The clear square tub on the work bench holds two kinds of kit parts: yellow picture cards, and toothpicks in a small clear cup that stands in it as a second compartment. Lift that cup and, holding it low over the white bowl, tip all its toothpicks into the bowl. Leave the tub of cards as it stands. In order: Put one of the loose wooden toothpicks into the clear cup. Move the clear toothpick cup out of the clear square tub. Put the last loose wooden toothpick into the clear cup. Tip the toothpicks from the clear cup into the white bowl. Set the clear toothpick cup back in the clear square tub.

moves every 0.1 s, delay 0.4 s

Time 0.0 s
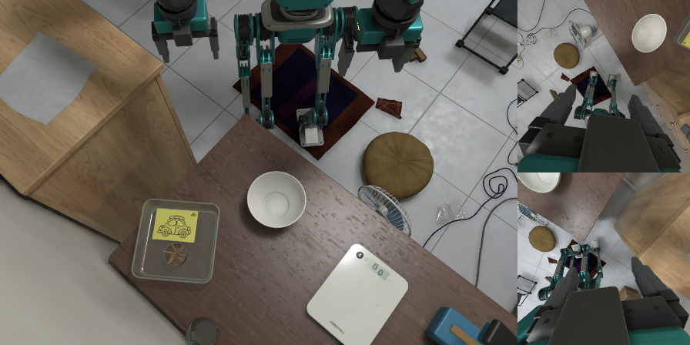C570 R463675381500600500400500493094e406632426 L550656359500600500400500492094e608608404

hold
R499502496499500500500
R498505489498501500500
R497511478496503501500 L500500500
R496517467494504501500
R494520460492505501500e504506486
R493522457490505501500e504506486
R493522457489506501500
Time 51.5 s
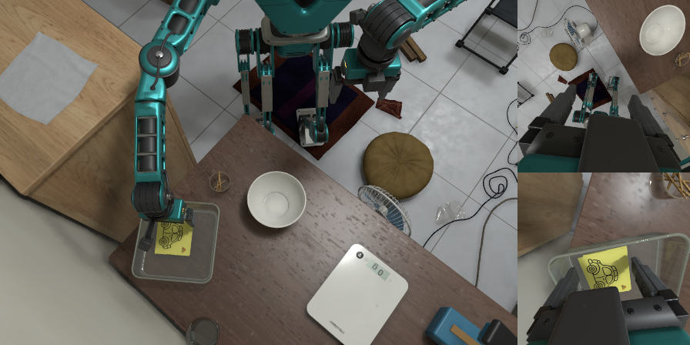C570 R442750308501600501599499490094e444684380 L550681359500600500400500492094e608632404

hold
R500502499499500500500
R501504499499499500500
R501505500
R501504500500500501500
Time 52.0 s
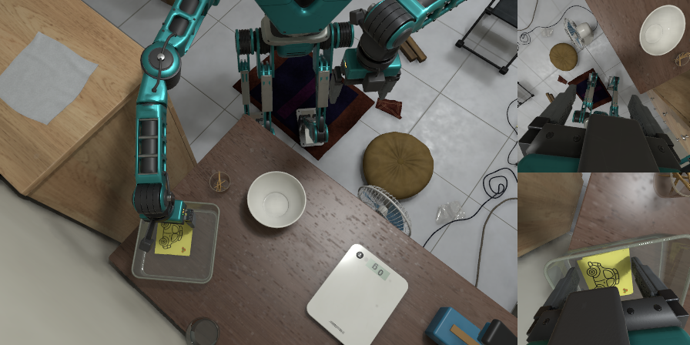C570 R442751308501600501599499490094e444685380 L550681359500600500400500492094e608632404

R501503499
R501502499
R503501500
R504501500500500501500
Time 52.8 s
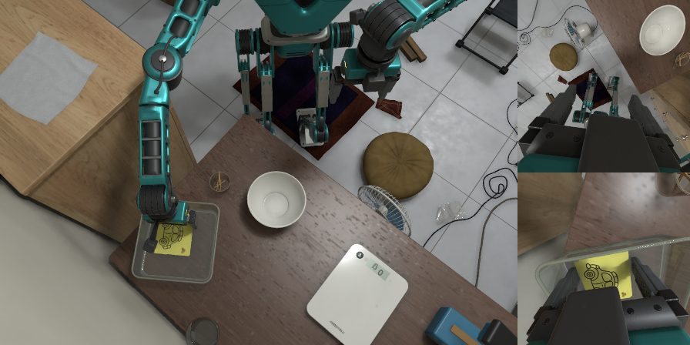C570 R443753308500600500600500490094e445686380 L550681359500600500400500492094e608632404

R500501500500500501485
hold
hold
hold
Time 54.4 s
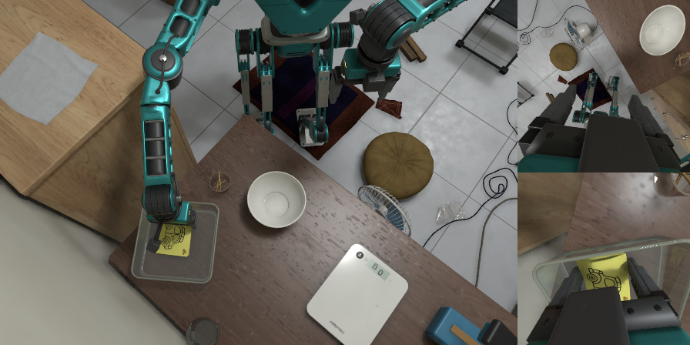C570 R444752308497600500599503490081e445684380 L550681359500600500400500492094e608632404

R512500499
R512501499
R511501499
R509502499
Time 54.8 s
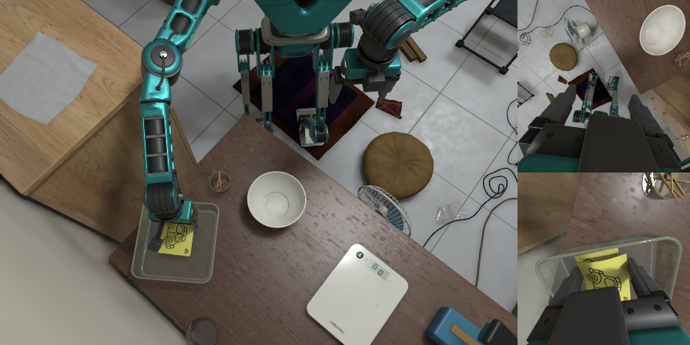C570 R447749307497600500599503490081e446682380 L550681359500600500400500492094e608632404

R506501500
R503501500
R501500500
hold
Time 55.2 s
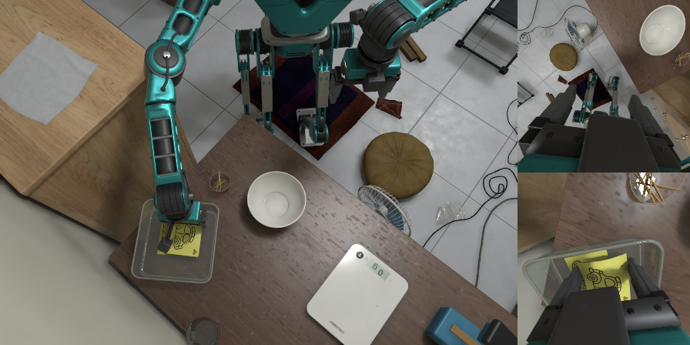C570 R452749307497600500599503490081e448682379 L550681359500600500400500492094e608632404

hold
R500502500
R500504500
R500506500
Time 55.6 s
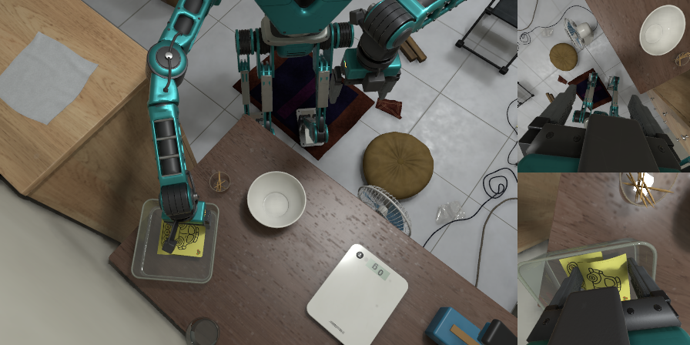C570 R454750307497600500599503490081e448682379 L550681359500600500400500492094e608632404

R500507500
R501507500
R501505500
R500504500
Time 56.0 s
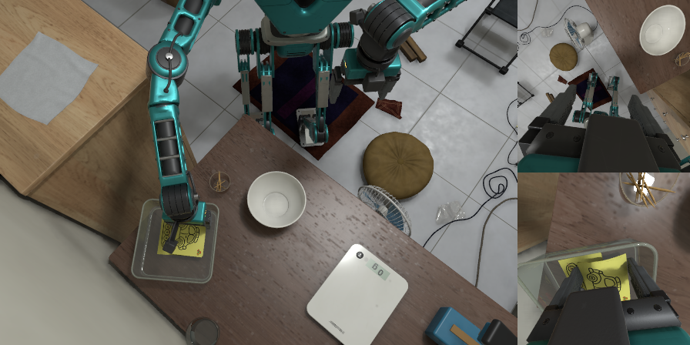C570 R454751307497600500599503490081e448683379 L550681359500600500400500492094e608632404

R500503500500500500507
hold
hold
hold
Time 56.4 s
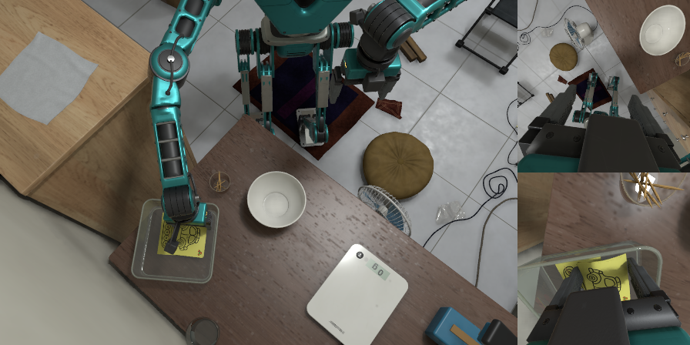C570 R454754307497600500599503490081e449684379 L550681359500600500400500492094e608632404

hold
hold
hold
R499498500
R499495500
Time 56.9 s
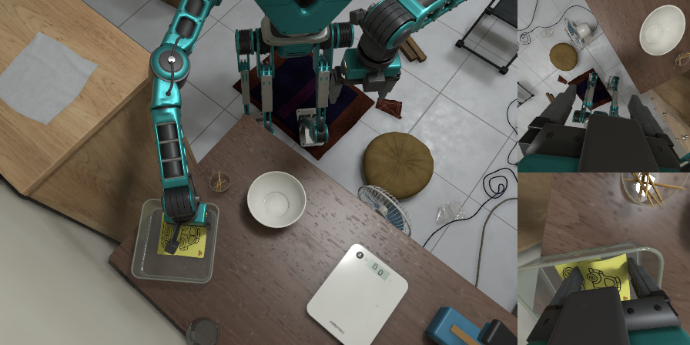C570 R454754307497600500599503490083e449684379 L550681359500600500400500492094e608632404

R498491500
R496488501500500500460
R493488501500500500460
R491489502500500500460
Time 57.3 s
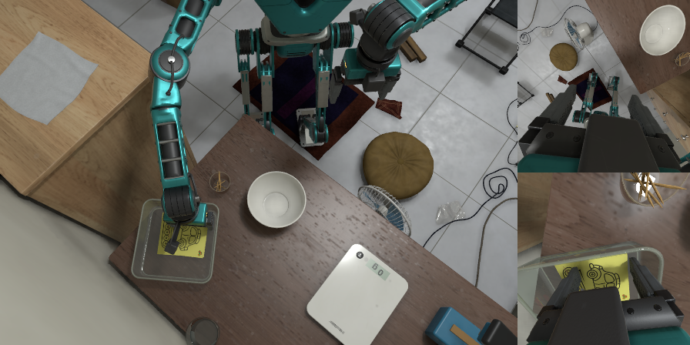C570 R454753307497600500599503490088e448684379 L550681359500600500400500492094e608632404

R489491502500498499460
R487493502500497499460
R486496503501496500460
R486499503501495500460
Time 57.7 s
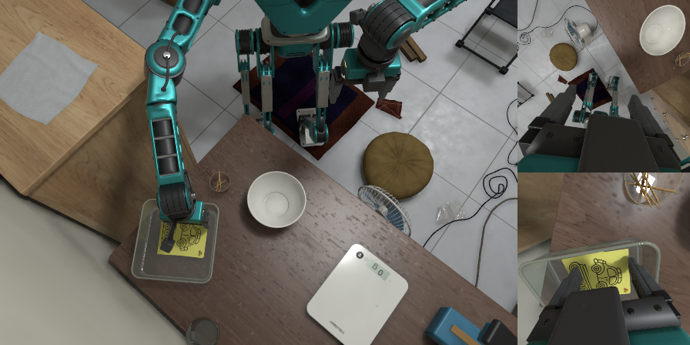C570 R451748307497600500599503490070e446681380 L550681359500600500400500492094e608632404

R485501503500494499500
R486503503500493499500
R487505503500493499500
R488506502500493499500
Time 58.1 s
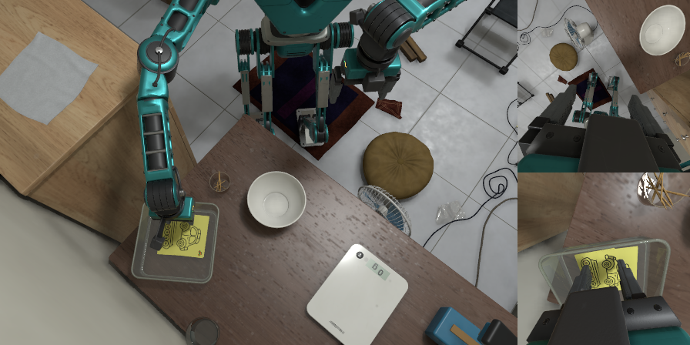C570 R446746308498600500600502496039e443680381 L550681359500600500400500492094e608632404

R490507502500494499500
R493508501500495500500
R496507501500497500500
R499505500500498500500
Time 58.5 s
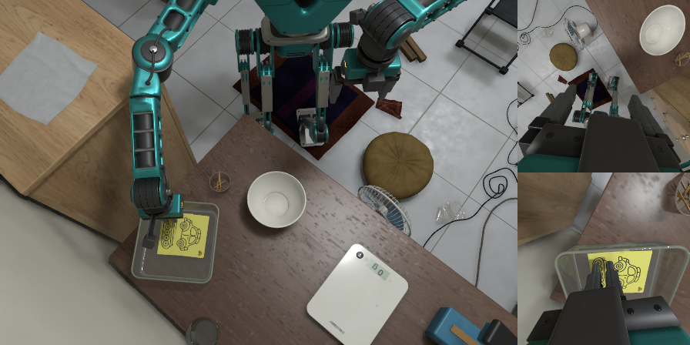C570 R440748310500600500600500506012e440681382 L550681359500600500400500492094e608632404

hold
hold
R500500500
hold
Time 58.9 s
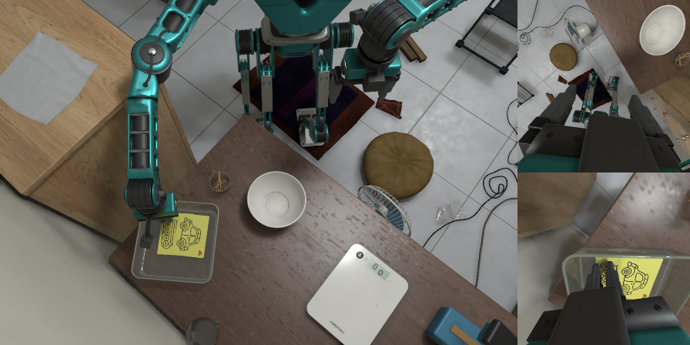C570 R437751310500600500599500513012e439683383 L550681359500600500400500492094e608632404

hold
R501503500
R502505499
R502506499
R501505500
R500505500
R500504500
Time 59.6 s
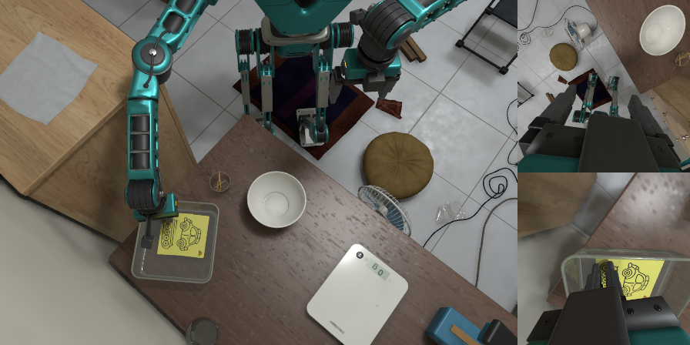C570 R437752310500600500599500513012e440684382 L550681359500600500400500492094e608632404

R501503500
R500503500
hold
hold
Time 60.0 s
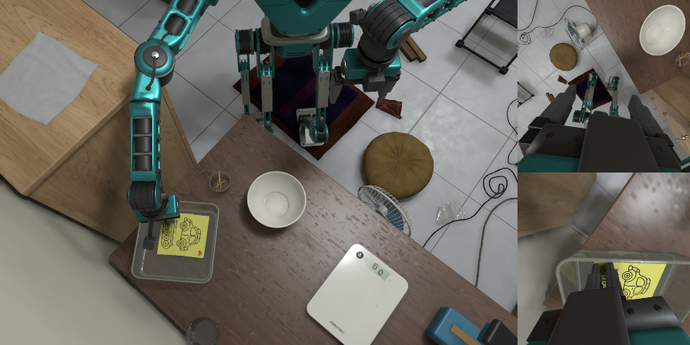C570 R438754310500600500599500513012e441685382 L550681359500600500400500492094e608632404

R500503500500500500494
R500503500500500500494
R500503500500500500494
hold
R500503500500500500495
hold
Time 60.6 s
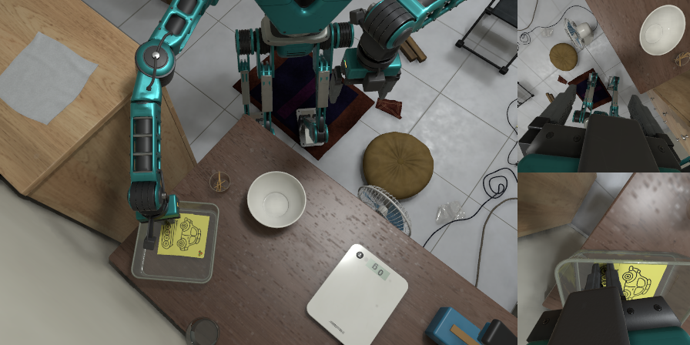C570 R438754310500600500599500513009e441685382 L550681359500600500400500492094e608632404

hold
hold
hold
hold
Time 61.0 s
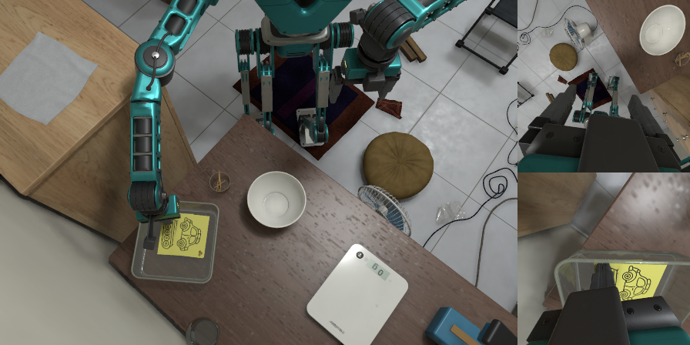C570 R438754310500600500599500513000e440685382 L550681359500600500400500492094e608632404

R500497501
R501489501
R502475502
R505466504500499500500
R509465506497491503500
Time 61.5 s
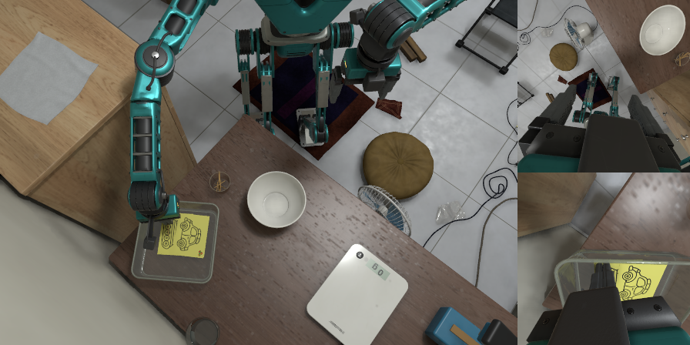C570 R438754310500600500599500513001e440685382 L550681359500600500400500492094e608632404

R512470507493481505500
R512476508492475507500
R512482507493472509500
R513487507494471510500
